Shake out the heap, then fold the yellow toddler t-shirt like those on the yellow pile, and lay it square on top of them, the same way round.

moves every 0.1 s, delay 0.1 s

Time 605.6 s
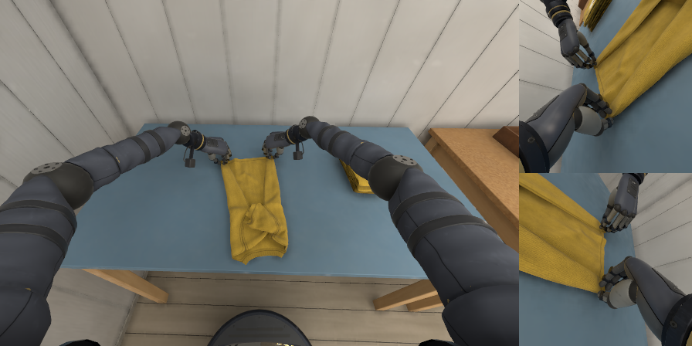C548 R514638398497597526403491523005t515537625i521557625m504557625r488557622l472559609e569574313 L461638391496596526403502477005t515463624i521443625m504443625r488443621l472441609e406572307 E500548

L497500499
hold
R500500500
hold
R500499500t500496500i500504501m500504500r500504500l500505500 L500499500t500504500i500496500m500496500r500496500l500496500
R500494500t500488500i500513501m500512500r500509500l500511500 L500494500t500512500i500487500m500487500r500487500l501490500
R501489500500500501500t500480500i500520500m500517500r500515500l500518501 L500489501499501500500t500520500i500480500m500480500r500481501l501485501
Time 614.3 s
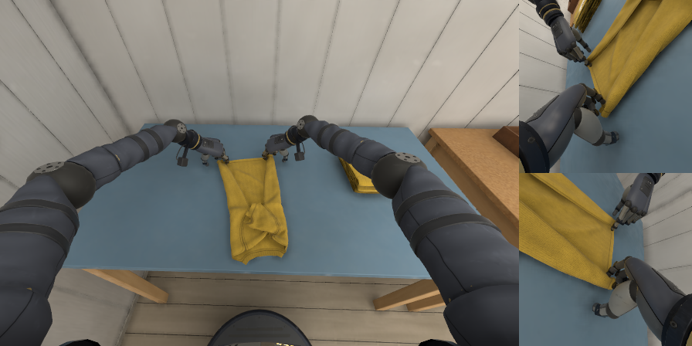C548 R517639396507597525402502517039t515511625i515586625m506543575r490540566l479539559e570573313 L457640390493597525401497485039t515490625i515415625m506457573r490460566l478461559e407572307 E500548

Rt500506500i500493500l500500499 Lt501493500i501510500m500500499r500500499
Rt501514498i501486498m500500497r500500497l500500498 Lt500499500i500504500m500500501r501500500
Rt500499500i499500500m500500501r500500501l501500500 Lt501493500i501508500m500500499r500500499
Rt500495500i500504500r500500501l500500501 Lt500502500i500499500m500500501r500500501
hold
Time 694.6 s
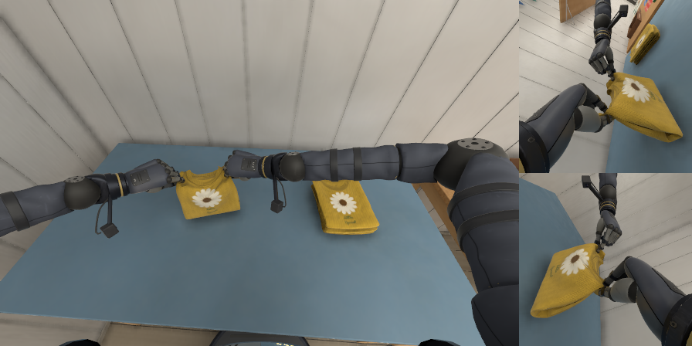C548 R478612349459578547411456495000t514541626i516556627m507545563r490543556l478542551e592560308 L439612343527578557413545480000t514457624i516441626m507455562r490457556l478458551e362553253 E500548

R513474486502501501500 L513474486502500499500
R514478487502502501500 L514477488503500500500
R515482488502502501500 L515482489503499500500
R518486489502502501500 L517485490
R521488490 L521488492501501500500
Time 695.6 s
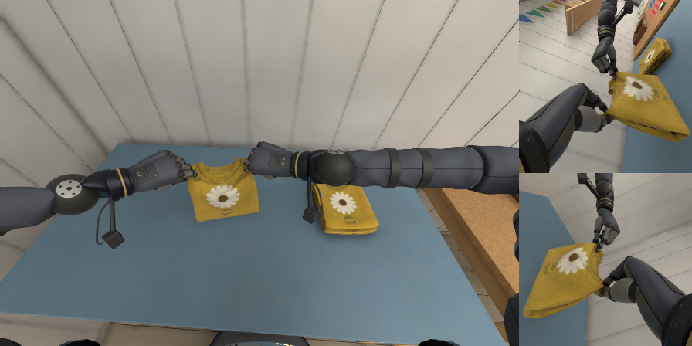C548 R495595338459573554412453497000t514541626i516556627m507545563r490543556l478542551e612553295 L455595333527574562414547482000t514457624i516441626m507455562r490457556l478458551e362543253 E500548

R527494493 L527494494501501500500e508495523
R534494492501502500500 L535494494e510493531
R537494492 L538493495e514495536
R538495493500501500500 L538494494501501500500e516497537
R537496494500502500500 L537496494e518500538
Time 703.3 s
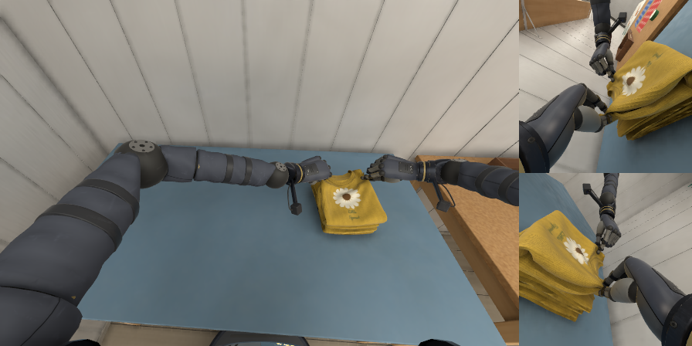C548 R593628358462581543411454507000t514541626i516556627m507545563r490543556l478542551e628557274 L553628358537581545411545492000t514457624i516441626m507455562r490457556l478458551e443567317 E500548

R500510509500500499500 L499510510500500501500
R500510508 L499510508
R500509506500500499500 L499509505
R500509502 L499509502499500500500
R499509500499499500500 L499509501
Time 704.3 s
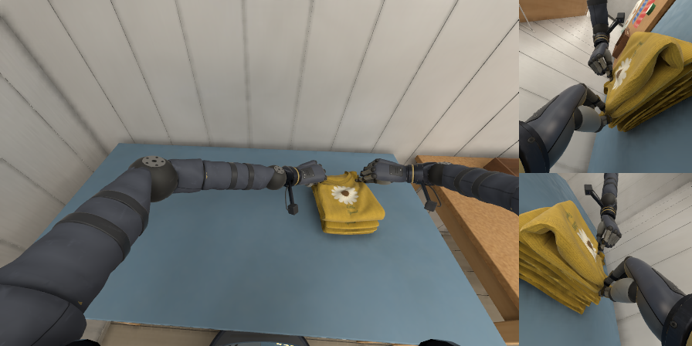C547 R593636363462582543411455507000t513541626i516556627m507545563r490543556l478542551e623563281 L553637362537582543411544492000t514457624i516441626m507455562r490457556l478458551e445575315 E500548

L501503500
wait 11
R501505499t505533486i506468485m500500501 L501502500t504475488i505528487m500500501
R502505499499499499500t503517493i503482492m500499504r500498503l500499501 L500501499499500501500t503489494i503516493m500500503r500501502l501501502
R502504499t502494498i500503498m500500507r500498507l501498506 Lt501508499i500498498m500501508r500502507l501501503
R502504499498500499500t502485499i499514499m500499509r500498506l501498505 L500501499t501518500i499490499m500501506r500502509l500502505
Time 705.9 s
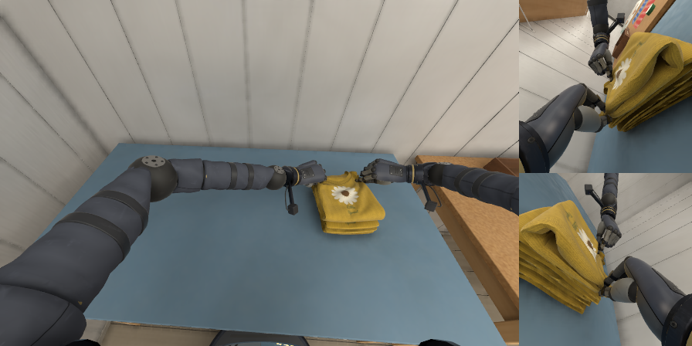C547 R594636363462582542411456506000t513542626i516557627m507545564r490543556l478542551e623563281 L553636362537583543411544491000t515458624i516441626m507455564r490458556l478458551e445575315 E500548

R503503499t502480499i500513498m500499507 L499500500t501519501i499488501
R503502499t502480500i500512499r500500502l500500502 L498500500t501518501i499488501m499500502r500500504
R502501500500500499500i500507499r500500502 L498499500500499501500t500506500i500496500m499500502l500500502
R502500500t500498500m499500501r500500502l500500502 L497499500t499500500
R503499500500500499500t499503500i499499500r500500502l500500502 L497499500t500497500i500502500m500500502
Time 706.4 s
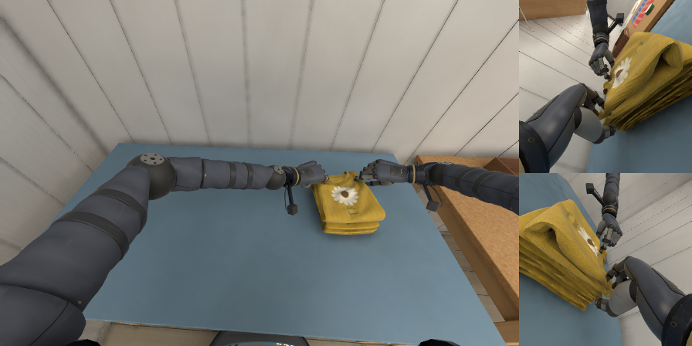C548 R595637362463583541410457507022t516521624i515572625m507543573r490541563l478540557e622563281 L552637361536583543410543491021t515479624i515429625m506456571r490460566l478460557e445573315 E500548

R503499500i500497501m500500501 L496499500m500500502l500500502
R503499500500500499500i500496501r500499501 L496499500500500501500m500500502
R504500500r500499501 L496499500m500500502l501500501
R505500500500500499500l501499501 L496500500499500501500
R505500500500500498500 L495500500499500502500
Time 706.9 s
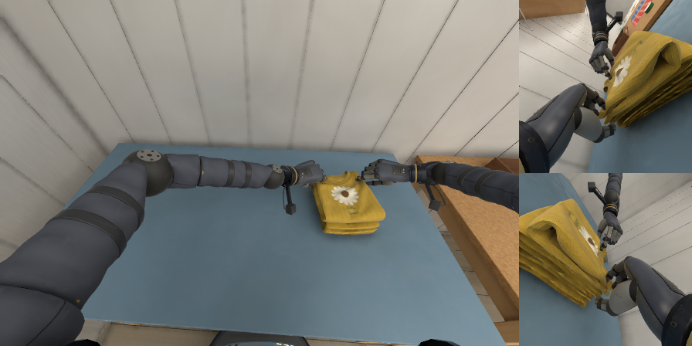C548 R597637362464584541409458507018t515524624i515571626m506543574r490540565l478540559e623563281 L550636361535584543410542491018t515476624i515430625m506456573r490460566l478460559e443572316 E500548

R505500500500500498500i500498500 L494500499500500502500
R506500500500500498500 L493500499500500502500
R507500501500500497500 L492501500500500503500
R508500501500500497500 L492500500
R508500500499500498500 L492500499500500502500
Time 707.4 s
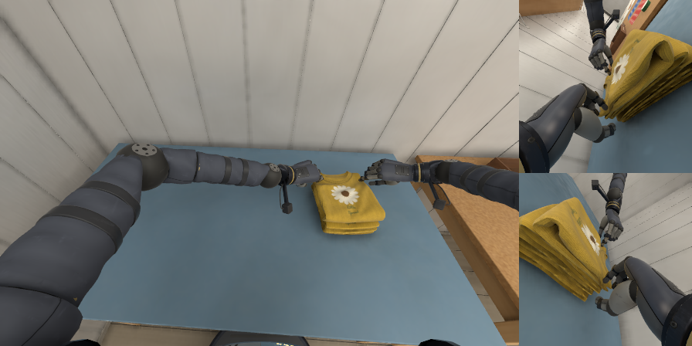C548 R600637362467585541408462507018t515524624i515570626m507543574r490540566l479539560e623562281 L547636361531585542408538490018t515476624i515430625m506456574r490460566l479460559e442568317 E500548

R508499500499500498500 L492499500499500502500
R508498501500500498500i499498499 L492498500499500502500
R507497500500500498500i499499499 L492498500500500502500
R506496500500500498500 L493496500500500503500
R506495500500500497500i500501500 L494495499
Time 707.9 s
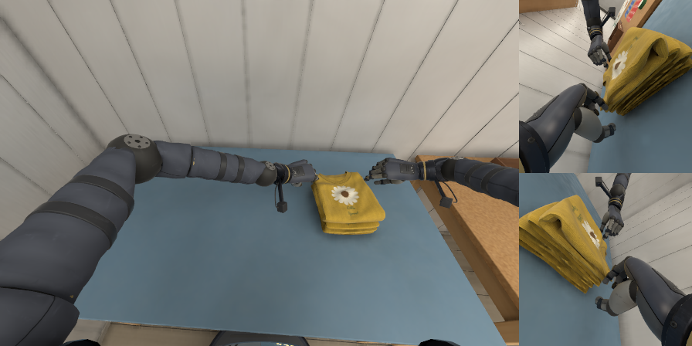C548 R604636363471587540407465507017t515524624i515568625m507543574r490540566l479539560e622562281 L542636361528586542407535490018t515476624i515430625m506456574r490460566l479460559e440563317 E500548

R505493499500500497500 L496492498500501503500
R504490499500500497500 L496491498499501504500
R503488498500500497500 L497487498499500504500
R503485497500500496500 L497486497500499503500
R502483497499500496500 L497483496500500503500
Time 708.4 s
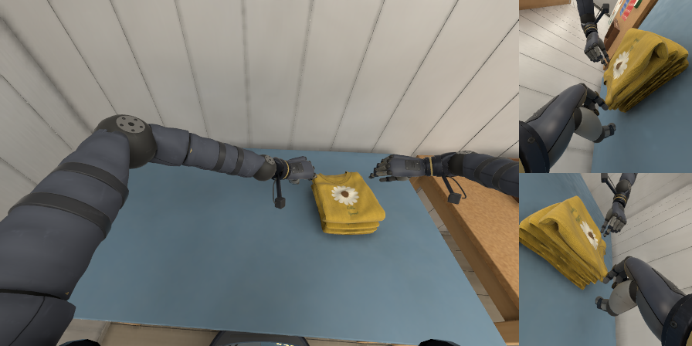C548 R607632362475588540405470507017t515524624i515569625m507543574r490540566l479539560e624558279 L539631360523588541405529490018t515476624i515430625m506456574r490460566l479460559e441553318 E500548

R500483497500500497500 L498483496499500504500
R500489498500500498500 L499489498
hold
hold
hold
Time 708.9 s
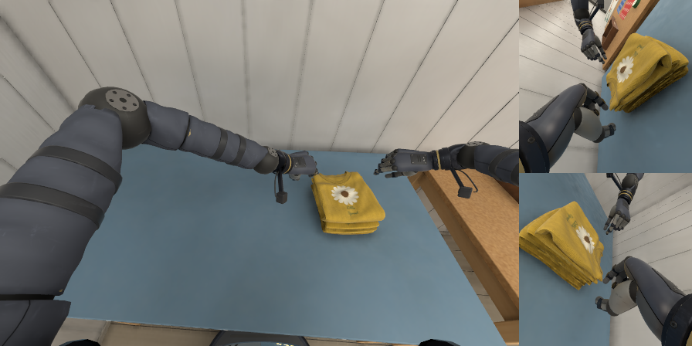C547 R608626361480590540403475507017t515524624i515569625m507543574r490540566l479539560e627552276 L538625359519589541404525490018t515476624i515430625m506456574r490460566l479460559e444542318 E500548

hold
hold
L500499500
L500499500
hold
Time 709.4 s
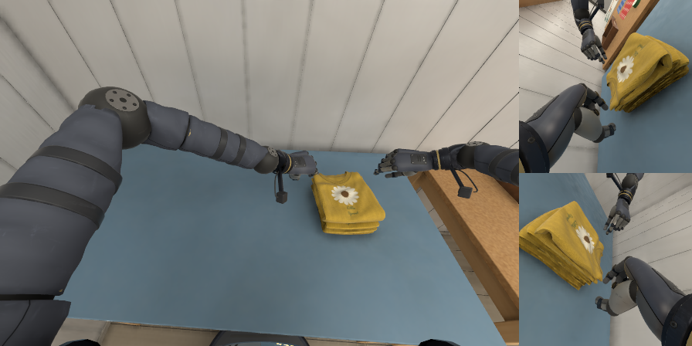C548 R608626361480589540403475507017t515524624i515569625m507543574r490540566l479539560e627552276 L538625359519589541404525490018t515476624i515430625m506456574r490460566l479460559e444542318 E500548

hold
R501496495499501500500t500491500i500510500e504501491 L496497496500499500500t500510500i500491500
R503492491499503500500t500483500i500519500e509499484 L492494492499498500500t500518500i500483500
R505490489499504500500t500475500i500525500e510498480 L489492489499497500500t500525500i500476500
R505489488499505500500t501476500i501526499 L488492488499496500500t500526500i500474499e491485497
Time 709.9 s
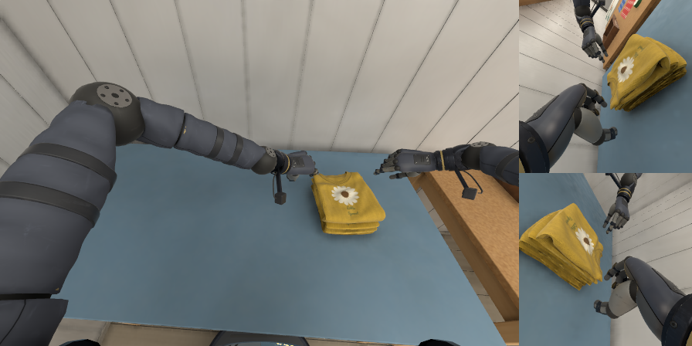C548 R609624359481590539404475510035t515513624i515582625m507543574r490540566l479539560e629553272 L536624357518590540404525488035t515488624i515418626m506456574r490460566l479460559e442540317 E500548

R506489487498506500500t501479498i501519498 L487492488498495500500t500521499i500480498
R506488487498506500500 L487491487498495500500
R506488486498506500500t500494499 L486491486498495500500i500497499
R506487485498506500500 L484490486498495500500e484490496
R507486484498506500500 L484490485497495500500e481493496
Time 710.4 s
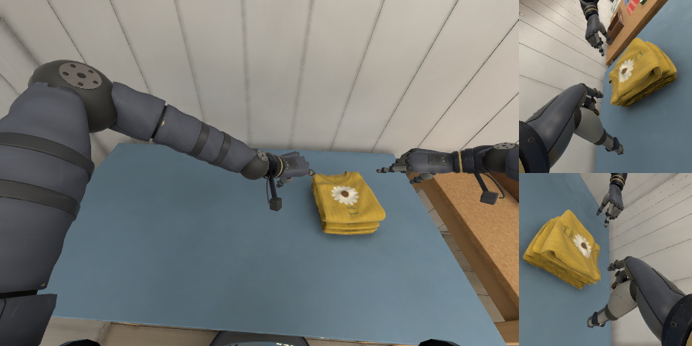C548 R612617351485591538405476522072t515487623i516605623m506543574r490540566l479539560e634550260 L529618350515591539406525478072t515512623i515394624m506456574r490460566l479460559e436532316 E500548

R507485484498506500500 L484489485497495500500e481494496
R507486484498507500500 L484489485498494501500e483491495
R507486484498507500500 L484490484498494501500e486489494
R508486484497506500500 L484489484498495500500e488487493
R508486485498506500500 L485489485498495500500e488487493
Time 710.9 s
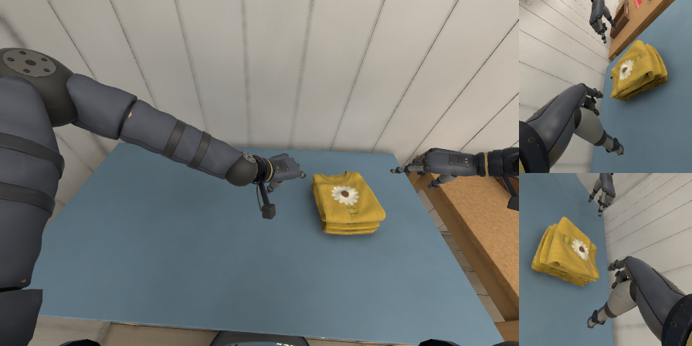C548 R616610343490593536409477534072t515487623i516606623m506543574r490540566l479539560e637550246 L520613341511593536408523467072t515513623i515394624m506456574r490460566l479460559e427528313 E500548

R506487486498506500500 L485490487498495500500e489488493
R506488486498506500500 L486491487498495500500e490488493
R506489488498505500500 L487492488498495501500e491489494
R505490488498505500500 L488493489498496501500e492491494
R505490489498504500500 L489493490498497500500e492491494
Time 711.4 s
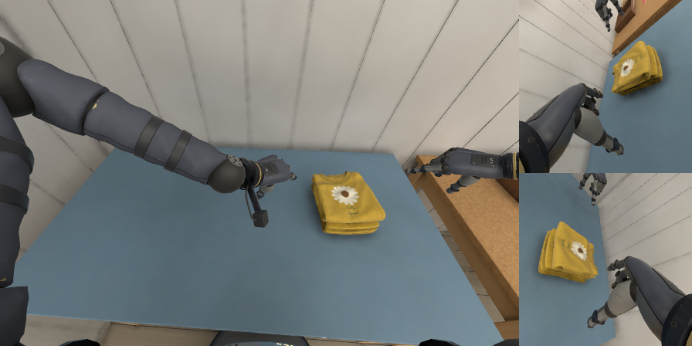C548 R620603335494594534413478545072t515488623i516606623m506543574r490540566l479539560e638554234 L512608334507594534412522458072t515513623i515394624m506456574r490460566l479460559e421523310 E500548

R504492491499504500500 L491494491498497500500
R502495495 L495496495
hold
hold
hold
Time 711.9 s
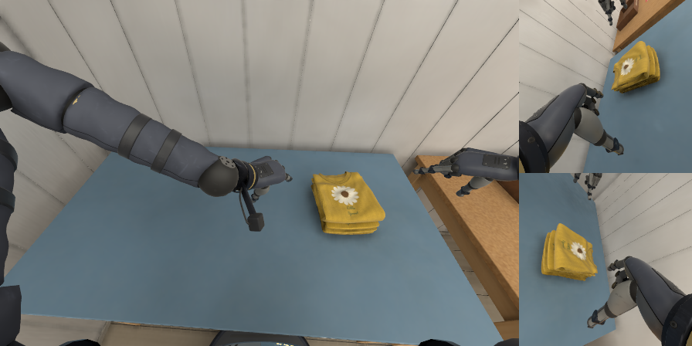C548 R622601332496594533415479549072t515488623i516606623m506543574r490540566l479539560e638556229 L509606331506594532413521455072t515513623i515394624m506456574r490460566l479460559e418520308 E500548

hold
hold
L499500500
hold
hold
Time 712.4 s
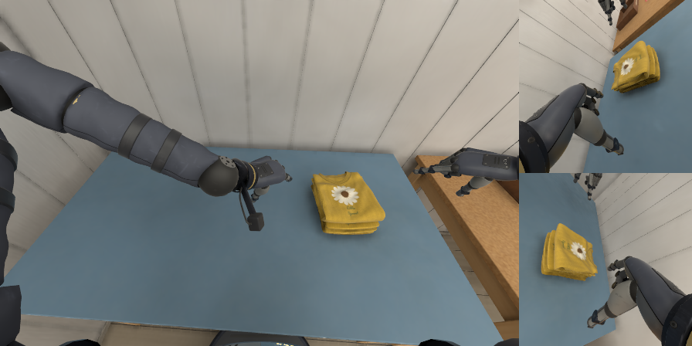C548 R622601332496594533415479549072t515488623i516606623m506543574r490540566l479539560e638556229 L509606331506594532413521455072t515513623i515394624m506456574r490460566l479460559e418520308 E500548

hold
hold
hold
hold
hold
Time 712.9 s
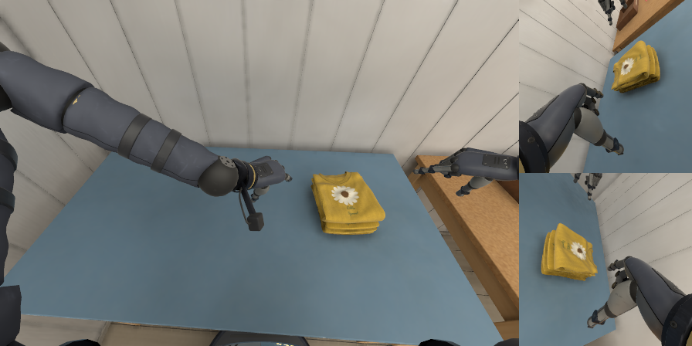C548 R622601332496594533415479549072t515488623i516606623m506543574r490540566l479539560e638556229 L509606331506594532413521455072t515513623i515394624m506456574r490460566l479460559e418520308 E500548

hold
hold
hold
hold
hold
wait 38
done
